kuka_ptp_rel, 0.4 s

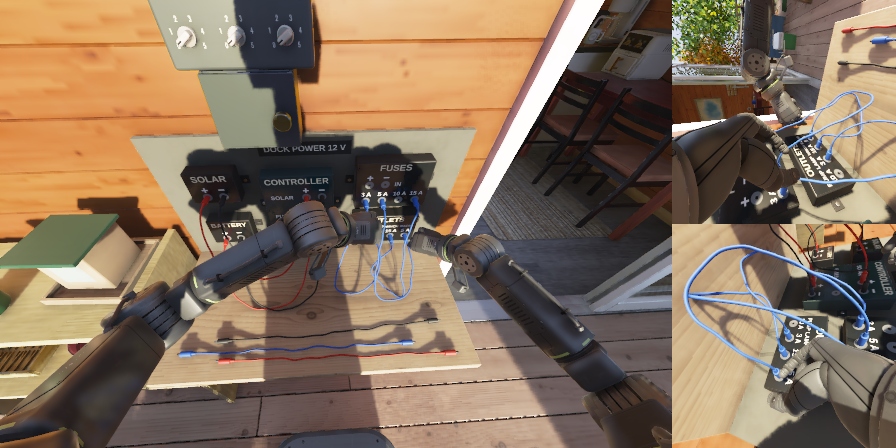R joints 13 45 -22 106 43 -45 -52, 560 -268 117, 62 -28 -74, 42 91 0, 13, tips 13 21 104, 13 57 105, 6 36 60, -8 34 54, -18 32 49. L joints 52 18 -61 112 35 -65 -31, 502 -87 242, 70 -5 -72, 8 100 0, 12, tips 12 -23 104, 13 -57 105, 5 -37 59, -8 -33 54, -18 -33 49. Torso joints 688. Base. Camera 134 -6 655, 70 -4 -72, -6 -100 0

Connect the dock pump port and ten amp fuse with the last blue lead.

R: PTP_REL {A1 -13.56, A2 -1.05, A3 9.88, A4 10.89, A5 -13.40, A6 -4.92, A7 12.76}
R: GRIP(12.6)
R: SET_middle({middle_x 0.0, middle_y -0.3, middle_z 1.1})
R: SET_ring({ring_x 0.0, ring_y -0.7, ring_z 0.9})
L: PTP_REL {A1 -11.78, A2 13.52, A3 1.92, A4 13.39, A5 -9.94, A6 1.07, A7 7.13}
L: GRIP(12.4)
L: SET_middle({middle_x 0.5, middle_y 0.4, middle_z 2.5})
L: SET_ring({ring_x 0.1, ring_y -0.5, ring_z 1.1})
L: SET_little({little_x -0.3, little_y 0.0, little_z 0.9})
SET_torso({t1 -0.9})
